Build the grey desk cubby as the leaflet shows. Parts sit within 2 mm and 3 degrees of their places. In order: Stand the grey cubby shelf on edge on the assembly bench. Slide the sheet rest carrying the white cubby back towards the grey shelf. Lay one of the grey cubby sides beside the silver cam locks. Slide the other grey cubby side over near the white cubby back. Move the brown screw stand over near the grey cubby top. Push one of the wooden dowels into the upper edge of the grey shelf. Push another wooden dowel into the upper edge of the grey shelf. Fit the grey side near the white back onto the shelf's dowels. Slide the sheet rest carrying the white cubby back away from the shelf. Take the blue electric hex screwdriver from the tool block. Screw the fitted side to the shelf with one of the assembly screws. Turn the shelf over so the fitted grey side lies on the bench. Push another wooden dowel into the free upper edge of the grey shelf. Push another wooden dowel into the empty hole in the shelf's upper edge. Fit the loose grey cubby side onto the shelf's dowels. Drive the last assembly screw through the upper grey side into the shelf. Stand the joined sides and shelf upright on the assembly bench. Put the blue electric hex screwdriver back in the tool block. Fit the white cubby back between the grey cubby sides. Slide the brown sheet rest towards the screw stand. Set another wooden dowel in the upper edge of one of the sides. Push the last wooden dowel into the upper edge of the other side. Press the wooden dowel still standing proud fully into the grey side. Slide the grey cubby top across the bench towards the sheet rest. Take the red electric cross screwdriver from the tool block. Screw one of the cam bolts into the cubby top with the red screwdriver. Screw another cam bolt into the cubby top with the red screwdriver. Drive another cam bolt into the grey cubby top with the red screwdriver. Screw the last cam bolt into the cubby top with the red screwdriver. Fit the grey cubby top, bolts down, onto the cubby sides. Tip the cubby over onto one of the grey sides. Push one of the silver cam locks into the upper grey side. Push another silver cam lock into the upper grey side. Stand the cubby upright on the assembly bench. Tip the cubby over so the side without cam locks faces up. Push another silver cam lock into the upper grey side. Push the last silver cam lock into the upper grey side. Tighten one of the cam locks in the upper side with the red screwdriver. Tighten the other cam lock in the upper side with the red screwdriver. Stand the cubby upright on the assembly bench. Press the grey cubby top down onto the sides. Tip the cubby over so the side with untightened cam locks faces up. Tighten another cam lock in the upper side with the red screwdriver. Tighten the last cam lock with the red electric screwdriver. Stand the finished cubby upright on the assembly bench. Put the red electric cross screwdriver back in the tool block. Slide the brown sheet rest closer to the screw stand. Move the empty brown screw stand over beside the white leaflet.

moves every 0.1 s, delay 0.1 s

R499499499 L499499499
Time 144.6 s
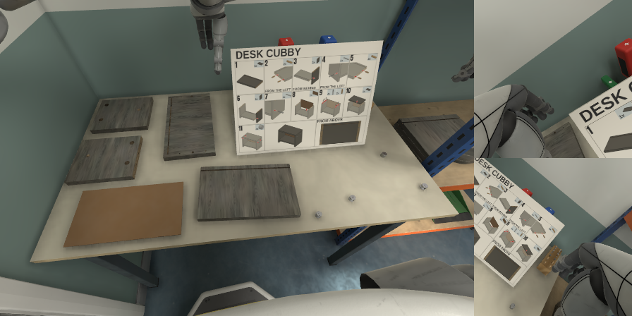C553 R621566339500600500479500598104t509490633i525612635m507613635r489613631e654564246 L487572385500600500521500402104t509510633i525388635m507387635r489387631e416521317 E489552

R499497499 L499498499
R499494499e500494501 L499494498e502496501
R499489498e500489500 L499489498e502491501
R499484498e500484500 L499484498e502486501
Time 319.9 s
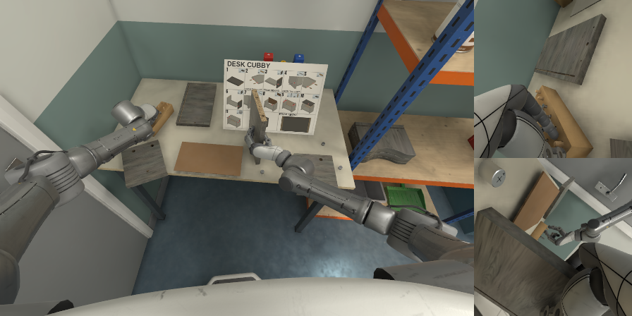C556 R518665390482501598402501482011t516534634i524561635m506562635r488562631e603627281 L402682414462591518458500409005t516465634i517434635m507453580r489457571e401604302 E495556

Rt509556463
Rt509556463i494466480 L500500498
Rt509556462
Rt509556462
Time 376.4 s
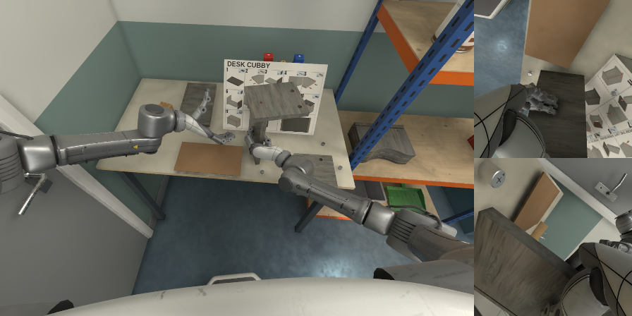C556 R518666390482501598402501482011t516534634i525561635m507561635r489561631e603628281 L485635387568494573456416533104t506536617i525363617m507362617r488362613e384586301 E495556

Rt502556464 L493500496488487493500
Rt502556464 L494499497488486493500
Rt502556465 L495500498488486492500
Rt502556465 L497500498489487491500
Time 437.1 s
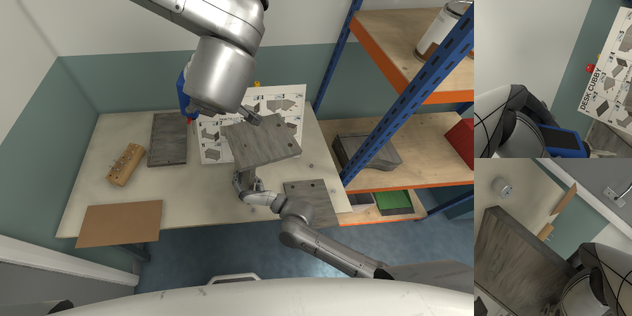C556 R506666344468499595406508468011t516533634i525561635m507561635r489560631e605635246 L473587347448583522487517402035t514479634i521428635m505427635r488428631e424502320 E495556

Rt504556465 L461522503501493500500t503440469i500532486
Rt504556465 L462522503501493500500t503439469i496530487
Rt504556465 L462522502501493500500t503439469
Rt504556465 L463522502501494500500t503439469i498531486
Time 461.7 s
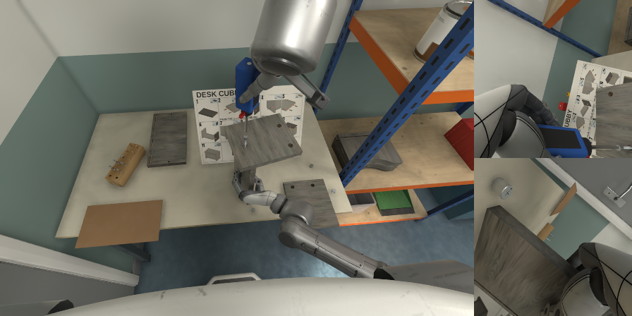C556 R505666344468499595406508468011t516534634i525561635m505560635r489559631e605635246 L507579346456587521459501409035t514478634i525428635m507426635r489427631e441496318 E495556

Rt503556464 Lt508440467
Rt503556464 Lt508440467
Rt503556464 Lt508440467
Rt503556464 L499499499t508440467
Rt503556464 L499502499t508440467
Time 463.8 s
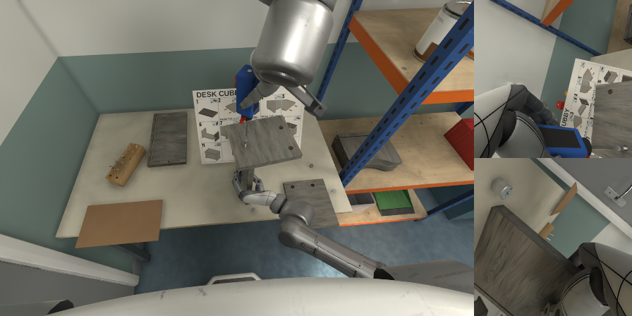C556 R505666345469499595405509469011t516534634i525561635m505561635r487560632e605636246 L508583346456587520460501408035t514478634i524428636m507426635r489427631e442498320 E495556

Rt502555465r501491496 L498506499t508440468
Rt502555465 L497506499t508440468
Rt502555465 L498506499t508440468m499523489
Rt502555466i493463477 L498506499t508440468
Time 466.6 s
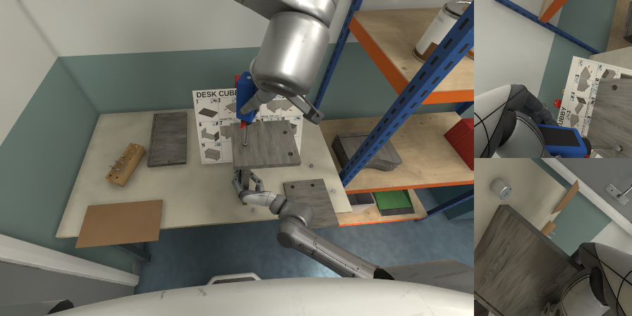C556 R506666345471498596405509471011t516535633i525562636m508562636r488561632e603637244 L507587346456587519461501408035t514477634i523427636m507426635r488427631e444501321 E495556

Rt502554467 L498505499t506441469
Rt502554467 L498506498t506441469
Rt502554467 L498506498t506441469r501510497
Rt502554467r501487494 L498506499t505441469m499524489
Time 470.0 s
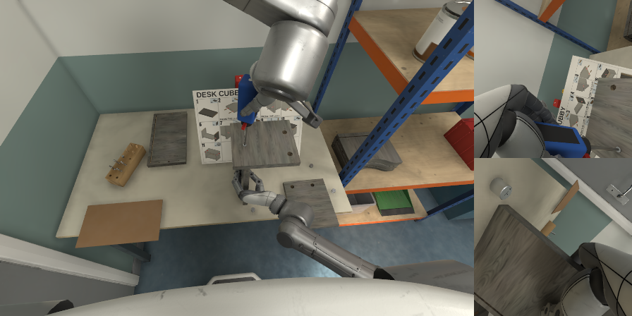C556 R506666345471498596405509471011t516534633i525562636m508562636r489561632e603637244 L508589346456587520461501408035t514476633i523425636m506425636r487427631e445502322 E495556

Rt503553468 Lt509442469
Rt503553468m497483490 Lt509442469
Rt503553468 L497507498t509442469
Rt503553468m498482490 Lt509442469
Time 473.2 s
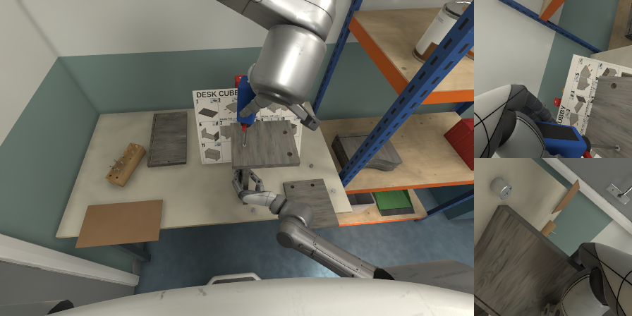C556 R506666345471498596404509472011t516534634i525561636m509561636r488561632e602637243 L507590346456587520462502407035t514475633i523424636m505425636r487428631e444502322 E495556

Rt504554468 Lt508443469
Rt504554468 Lt508443469
Rt504554468 Lt508443469
Rt504554468 Lt508443469
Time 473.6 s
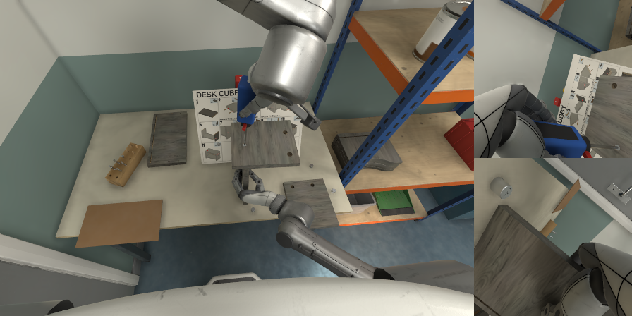C556 R506666345472498596404509472011t516534634i525561636m507561636r489561632e602637243 L507590346456587520463502407035t514475633i522424636m505425636r487428631e444502322 E495556

Rt504554468 Lt508443469
Rt504554468 Lt508443469
Rt504554468 Lt508443469
Rt504554468 Lt508443469
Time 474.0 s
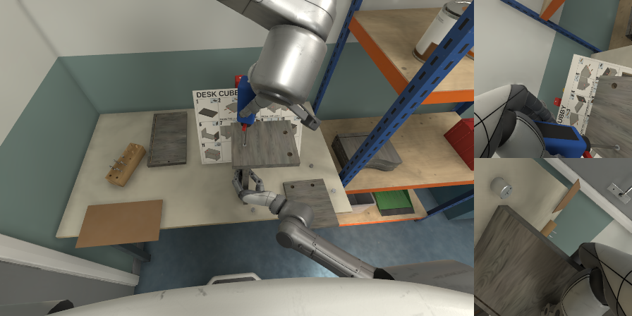C556 R506666345472499596404509472011t516534634i525561636m507561636r489561632e602637243 L507590346456587520463502407035t514475633i522424636m505425636r487428631e444502322 E495556

Rt504554468 Lt508443469
Rt504554468 Lt508443469
Rt504554468 Lt508443469
Rt504554468m498483491 Lt508443469
Rt504554468 Lt508443469
Rt504554468 Lt508443469
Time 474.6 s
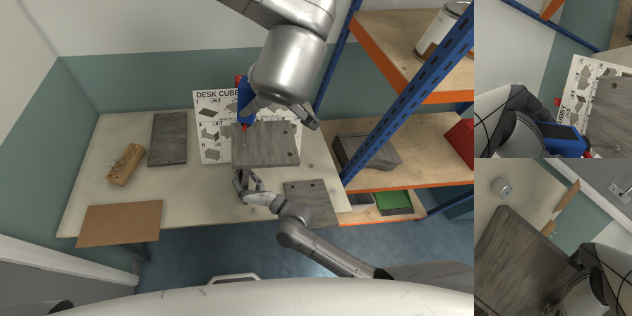C556 R506666345472499596404509472011t516534634i525561636m506561636r489561632e602637243 L507590346456587520463502407035t514475633i522423636m505425636r487428631e444502322 E495556

Rt504554468 Lt508443469
Rt504554468 Lt508443469
Rt504554468 Lt508443469
Rt504554468 L497507497t508443469
Rt504554468 L497505497t508443469
Rt504554468 L498502498t508443469
Rt504554468 L498498498t508443469
Rt504554468 L498494498t508443469
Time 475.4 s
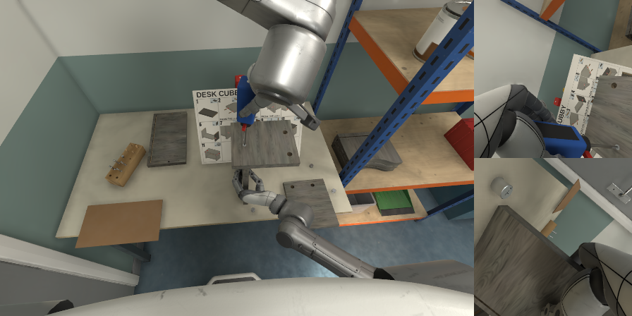C556 R506666345472499596404509472011t516534634i525561636m506561636r489561632e602637242 L507589346456587520462502407035t514475633i522423636m505425636r487428631e444502322 E495556

Rt504554468 L499487497t508443470
Rt504554468 L500479497t508444470
Rt504554468 L500472497t508443470
Rt509556463i494466480m500483490r500490496 L501468497t508443469
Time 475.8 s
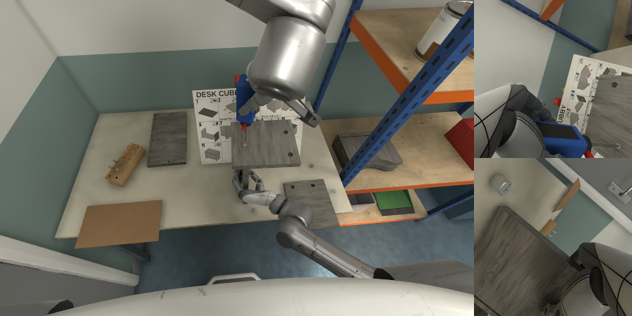C556 R506664345472498596404509472011t516534634i525561636m506561636r489561632e602637241 L506587345456588519462501408035t514475633i523423636m506424636r488427632e443500320 E495556

Rt510557463r500494498 L500479497t509442469
Rt510558462 Lt509442468
Rt510557462r501493497 Lt509442468
Rt510557462 Lt509442468
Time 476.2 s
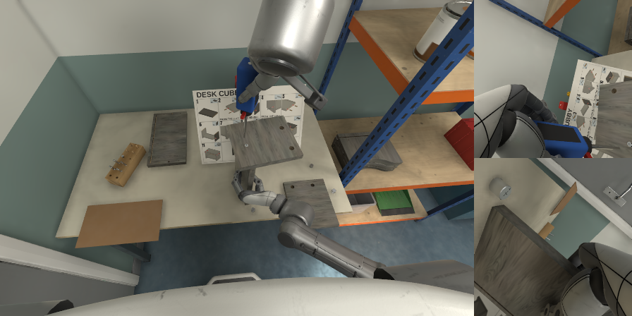C556 R505666344469499595405508469011t516533634i525561635m510560635r488558631e605636246 L507579345456587521459501409035t514476633i524425636m507425636r488428631e440495318 E495556

Rt510557462 Lt509442468
Rt510557462 Lt509442468
Rt510557462 Lt509442468
Rt510557463 L499499498t509442468
Rt510557462 Lt509442468r500508498
Rt510557462 L500499498t509442468
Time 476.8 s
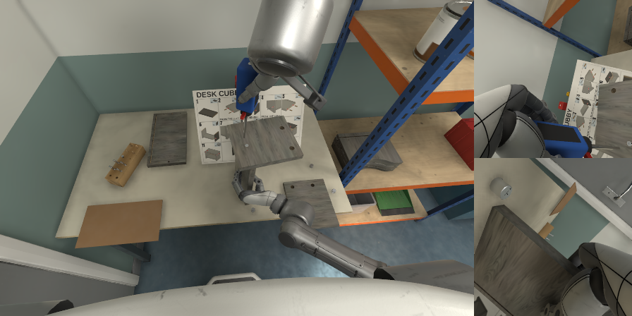C556 R505666344468499595405508468011t516533634i525561635m510560635r489558631e605635246 L506579345456587521458501409035t514476633i524425636m507425636r488428631e440496318 E495556

Rt510557462m496483490 Lt509442468
Rt511557462 Lt509442468r501509497
Rt511557462m498484491r500493497 L498494499t509442468
Rt511557462m504487494 L497481503t509442468
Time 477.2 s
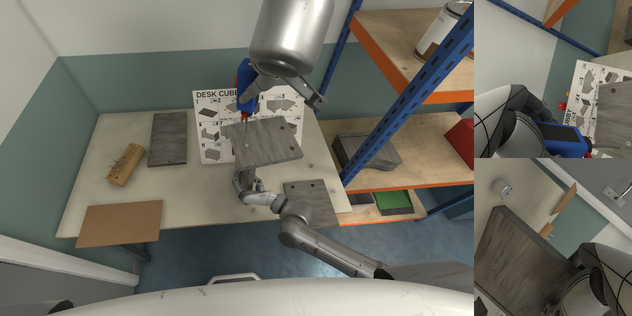C556 R506666344468499595406508468011t516533634i525561635m501559634r488558631e605635246 L507579345456587521458501409035t514476633i524425636m507425636r488428631e440496318 E495556

Rt511558462 L494471511501498501500t509442468
Rt510557462 L488472526503496502500t510442468
Rt510557462m502485492 L484478540504495502500t510442468
Rt510557462 L482482548504494502500t510442468
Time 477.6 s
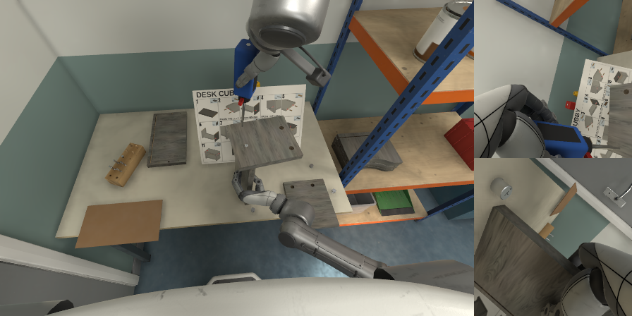C556 R505666344468499595406509468011t516534634i525561636m504560635r489559631e605636246 L504570351454586521461502408035t514476633i524425636m507425636r489428631e437492316 E495556

Rt510557462 L481483550505493502500t510442468
Rt510557462 L481483549505494503500t510442468
R499497499t510557462 L482483548505494503500t510442468
R499488499t510557462 L482483548506494503500t510442468
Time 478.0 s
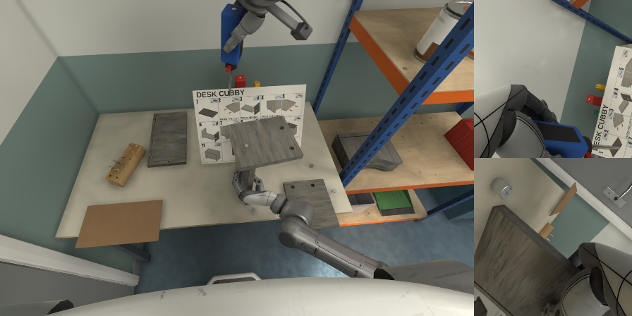C556 R506666344468499595406508468011t516534634i525561636m505560635r489559631e605635246 L497564371449584521469505405035t514476633i524425636m507425636r489428631e434493316 E495556

R499480499500500500500t510557462 L482484548506494503500t510442468
R499476499500500503500t510557462 L481483548506494503500t510441468
R498480497499499506500t510557462 L481483547505494502500t510441468
R498485498498499510500t510557462 L481483546505494502500t510441468i497537484
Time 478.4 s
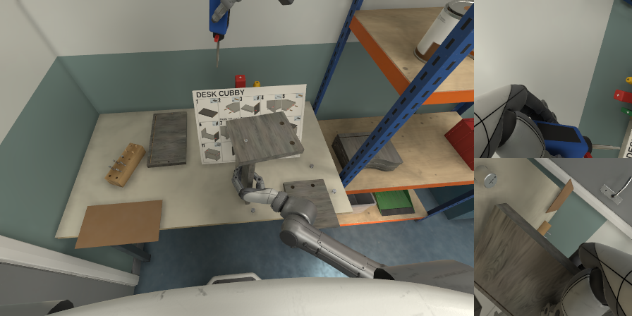C556 R505661344468500595405506468011t516534634i525561636m505560635r489559632e605635243 L489557391444580522477510403035t514476633i524425636m507425636r489428631e436495317 E495556

R498489498498499513500t510557462 L483484544505495503500t510441468m499521492
R499491498497499514500t510557462 L485485540505495503500t510441468
R499491498497499515500t510557462e513489528 L488488533505496502500t510441468
R498491497497498514500t510557462e510490527 L490491524504497501500t510441468
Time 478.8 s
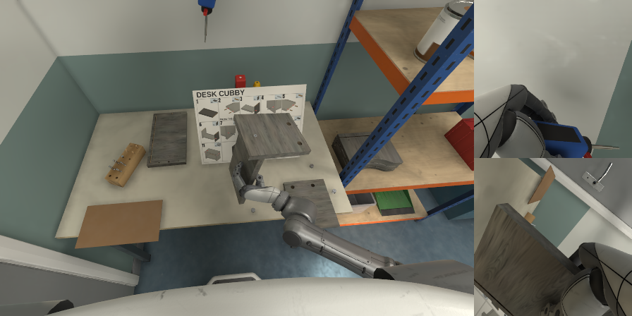C556 R505656343467498594406488467011t516534634i525562636m505560635r489559631e610632249 L482551410439577521485515402035t514476633i523425636m507425636r489428631e442500320 E495556

R498492497497498514500t510557462e506492523 L492493516503498501500t510441468
R497491497496498514500t510557462e502495518 L495495506t510441468
R498491497497499514500t510557462e500497516 L498496500t510441468
R498491497497499513500t510557462i494465479 L499497497t510441468r500508498
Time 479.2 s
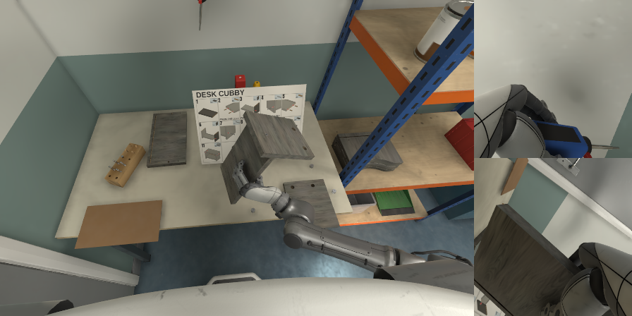C556 R504653342465497594412465466011t516534634i525562636m505560635r489559631e613629257 L479549419437575521489518402035t514476633i523425636m507425636r489428631e446503321 E495556

R498491497497499513500t510557462 Lt511441468
R498491498497499513500t510557462 Lt511441468
R498491498497499513500t510557462r500494498 Lt511441468r500509497
R497492497497498513500t510557462m500486493 Lt511441468
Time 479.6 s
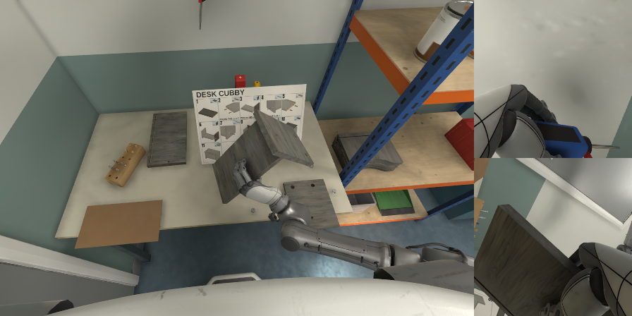C556 R504650342465495594422446468011t516534634i524562636m505560635r489558631e612629261 L479549419437575521488518402035t514476633i523425636m507425636r488428631e446503321 E495556

R497492497497498513500t510557462 Lt511441468
R497491497497499514500t510557462 Lt511441468
R498491497497499513500t510557462e491504505 Lt511441468r501508498
R498491497497499513500t510557462r500494498e491504506 Lt511441468
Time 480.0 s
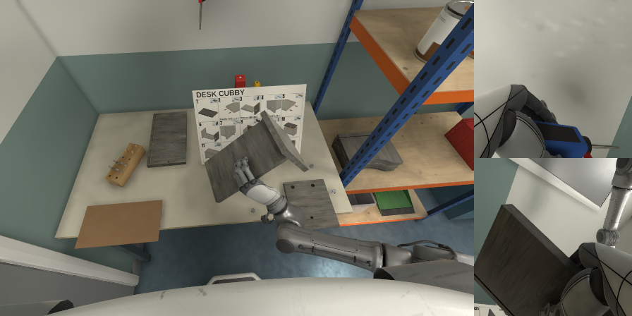C556 R504648341464493593437428470011t516534634i524562636m505560635r489558631e608631262 L479549419437575521488518402035t514476633i523425636m506425636r488428631e446503321 E495556

R498491498497499513500t510557462e490504505 Lt511441468
R497492497496499513500t510557462e489505503 Lt511441468r501509497
R498492497496499513500t510557462 Lt511441468
R497491497497499513500t510557462 Lt511441468
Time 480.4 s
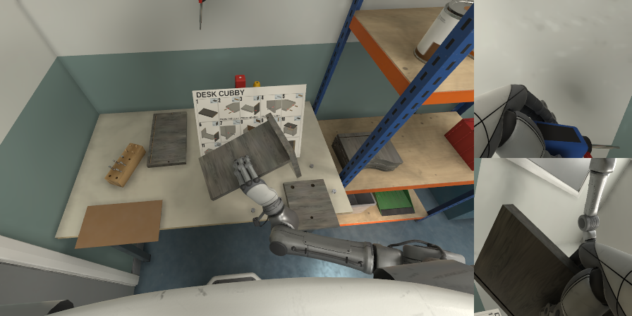C556 R503645341464492593454415475011t516534634i524562636m505560635r489557631e605633263 L479549419437575521488518402035t514476633i523425636m506425636r488428632e446503321 E495556

R498491497497499513500t510557462 Lt511441467
R498491497497499513500t510557462 Lt511441467
R498492497497499513500t510557462 Lt511441467
R497491498497499513500t510557462m501487493 Lt511441467
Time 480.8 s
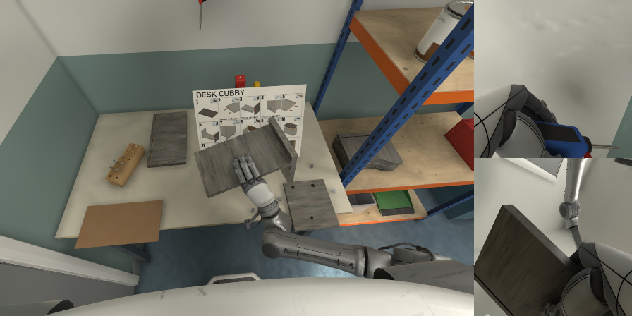C556 R503642340465490593474405480011t516534634i524562636m505559635r489557631e600635262 L479549419437575521488518402035t514476633i523425636m506425636r488428631e446503321 E495556

R497491497497499513500t510557462e489505503 Lt511441467
R497491497497499513500t510557462 Lt511441467
R497491497497499513500t510557462 Lt511441467
R498490497497499513500t510557462 Lt511441467
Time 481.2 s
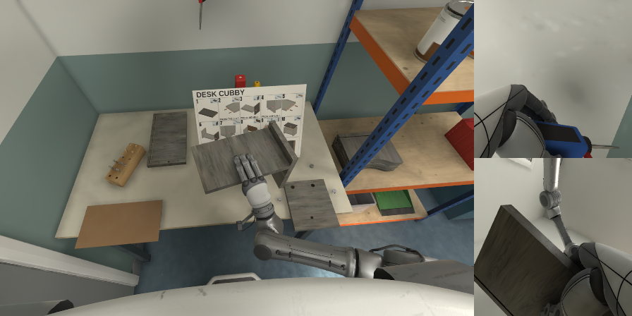C556 R502640340465488593495401486011t516533634i524562636m507560635r489557631e596638262 L479549419437575521488518402035t514476633i523425636m506425636r488428631e446503321 E495556

R498491497497499513500t510557462 Lt511441467
R498492497497499513500t510557462 Lt511441467
R498492498497499513500t510557461 Lt511441467
R498492499496499513500t510558461e489503501 Lt511441467
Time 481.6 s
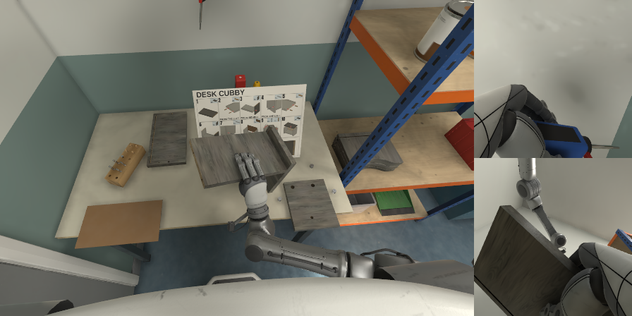C556 R502637339467487593516402492011t516533634i524562636m507560635r489557631e591640260 L479549419437575521488518402035t514476633i523425636m506425636r488428631e446503321 E495556

R498492500496499513500t510558461e489503501 Lt511441467
R498493500495499513500t510558461e489503500 Lt511441467
R498493500495499513500t510558461e489504499 Lt511441467
R498493501495499513500t510558461e489503499 Lt511441467
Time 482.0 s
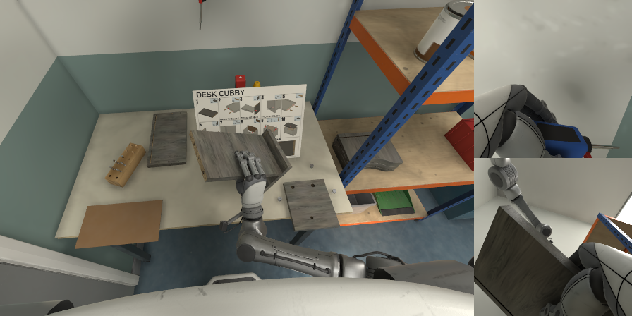C556 R502635340468487594536407500011t516533634i524562636m507560635r489557631e586642258 L479549419437575521488518402035t514476633i523425636m506425636r488428631e446503321 E495556

R499493502495499513500t510558461e489503498 Lt511441467
R499493502494499513500t510558461e490503498 Lt511441467
R499493501494499513500t510558461e490503499 Lt511441467
R499494501495499513500t511558461e490503499 Lt511441467
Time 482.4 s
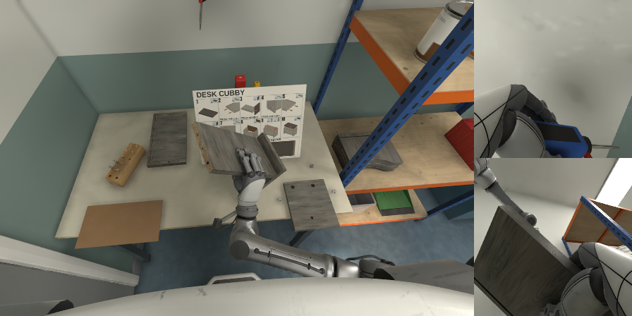C556 R501633341469490594554417509011t516533634i524562636m507560635r488557632e582643257 L479549419437575521488518402035t514476633i523425636m506425636r488428631e446503321 E495556

R499494501495499513500t511558461e490502498 Lt511441467
R499494501494499513500t511558461e490502498 Lt511441467
R499493502494499513500t511558461r500493497e490502499 Lt511441467
R499493502494499514500t511558461e490502499 Lt511441467
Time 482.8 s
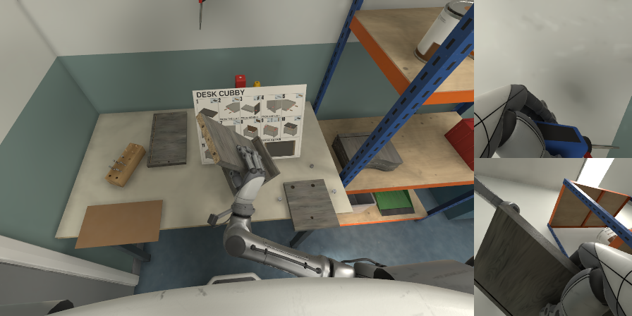C556 R501632342469492595569430517011t516533634i524561636m507560635r488558632e579644255 L479549419437575521488518402035t514476633i523425636m506425636r488428631e446503321 E495556

R498495502494499514500t511558461e489502499 Lt511441467
R497498501495499514500t511558461e488502499 Lt511441467
R493503501494499514500t511558461 Lt511441467r500509497
R489509501494499514500t511558461i494466480 Lt511441467
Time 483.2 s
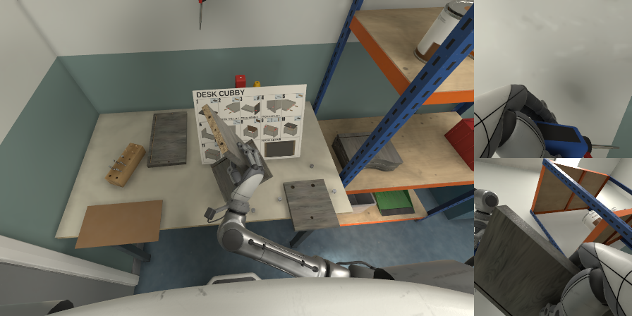C556 R501631344469495595582447523011t516533634i524561635m507560635r488558632e574645253 L479549419437575521488518402035t514476633i523425636m506425636r488428631e446503321 E495556

R484517500493499515500t511558461 Lt511441467
R480525500493499515500t511558461 Lt511441467
R477529500492499515500t511558461e471501501 Lt511441467
R477527500493499513500t511558461r501491496e473500503 Lt511441467
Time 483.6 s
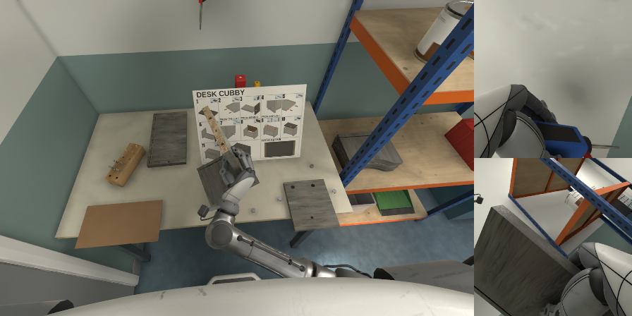C556 R495638345469498595590468529011t516533634i525561635m507560635r488559632e565646252 L479549419437575521488518402035t514476633i523425636m506425636r488428631e446503321 E495556

R480524499494499511500t511558461e476500502 Lt511441467
R485518499495500509500t511558461e481500501 Lt511441467
R490512499497500506500t511558461 Lt511441467
R496504499498500503500t511558461i493467481 Lt511441467
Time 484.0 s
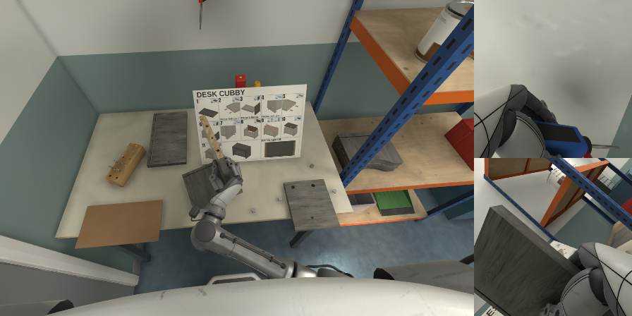C556 R487650345468501595594486531011t516533634i525560635m507560635r489560632e556646251 L479549419437575521488518402035t514476633i523425636m506425636r488428631e447503321 E495556

R499500498499499502500t511558461 Lt511441467
Rt511558461 Lt511441467
Rt511558461i493468481 Lt511441467
R500497499t511558461 Lt511441467
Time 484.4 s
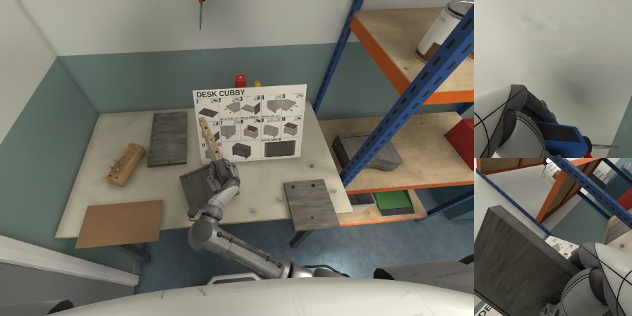C556 R486651345468502595594489532011t516533634i525560635m507561635r489560632e555646251 L479549419437575521488518402035t514476633i523425636m506425636r488428631e446503321 E495556

Rt511558461 Lt511441467
Rt511558461 L501497497t511441467
Rt511558461 Lt511441467
Rt511558461 Lt511441467
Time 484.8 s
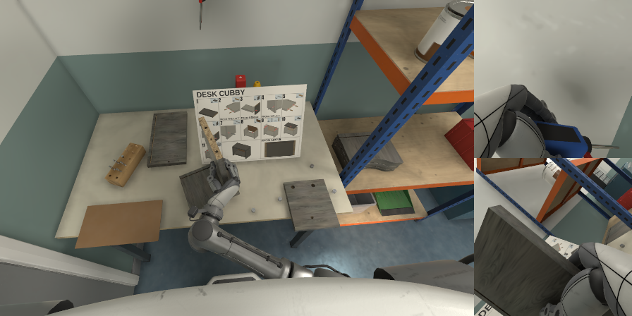C556 R486651345468502595594489532011t516533634i525560635m507561635r489560632e555646251 L479548419437575521488518402035t514476633i523425636m506425636r488428631e447503321 E495556

Rt512558460 Lt511441467
Rt512558460 Lt511441467
Rt512558460r500489495 Lt511441467m499520493
R500504498499501503500t512558460 Lt511441467
R499511497497502505500t512558460 Lt511441467i498537484
R499514497497502506500t512558460 Lt511441467
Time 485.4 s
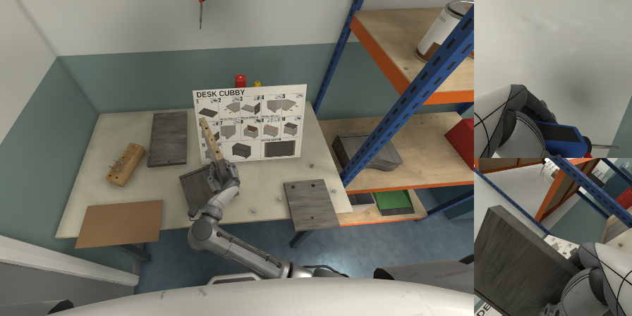C556 R485653345468502595594491532011t516533634i525560635m507561635r489560632e554646251 L479548419437575521488518402035t514476633i523425636m506425636r488428631e447503321 E495556

R499512497498502504500t512558460 Lt511441467
R500509498499501503500 Lt511441467
R500507498 Lt511441467
R500504499 Lt511441467
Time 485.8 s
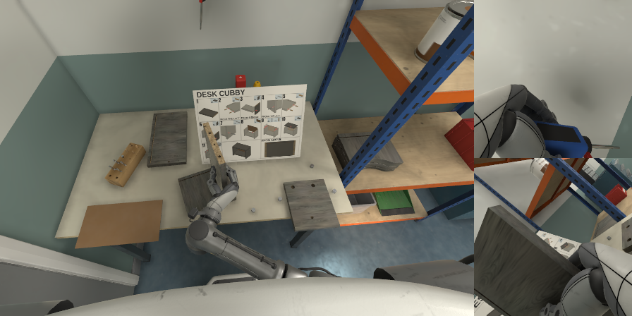C556 R485659345470503595595497530011t516533634i525560635m507561635r488560632e551646250 L479548419437575521488518402035t514476633i524425636m506425636r488428631e447503321 E495556

Lt511441467
Lt511441467
Lt511441467
R500498499 Lt511441467
Lt511441467
